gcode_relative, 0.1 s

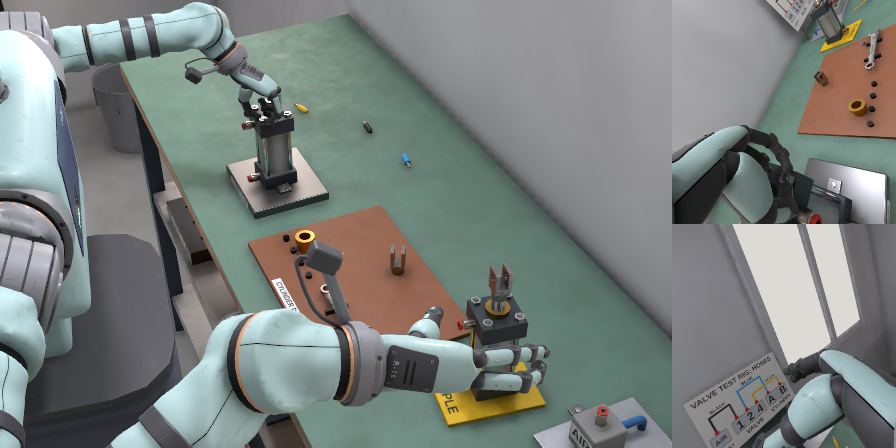R 409 -418 491, 72 57 -39, 63 -77 4, 81, tips 13 -10 103, 18 89 104, 3 90 105. L 367 486 163, 1 0 -100, -90 43 -1, 1, tips 9 -28 91, 20 -47 92, 6 -37 59. Base. Camera 161 -938 1066, 18 76 -62, 97 -25 -3

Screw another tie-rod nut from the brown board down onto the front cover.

T2 G91 G1 X0.0 Y0.0 Z0.0 A0.0 B0.0 C0.0 S4.2
T2 M100 (index) 0.4 -1.4 0.0
